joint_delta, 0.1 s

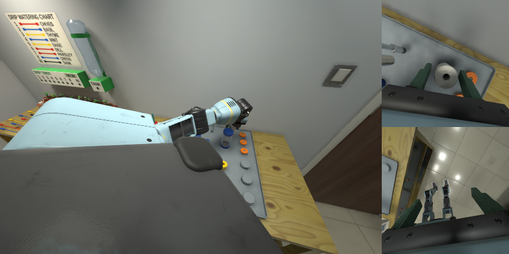R joints 106 39 -56 131 -71 115 -85, 325 -168 348, 0 0 -100, 0 -100 0, 110. L joints 81 38 -49 40 -139 76 -119, 629 560 71, 15 31 -94, 90 -43 0, 60. Torso joints 459. Base. Head 66 39. Camera 116 78 606, 32 71 -63, 91 -41 0

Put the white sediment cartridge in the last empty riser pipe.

L500500500500500500500473
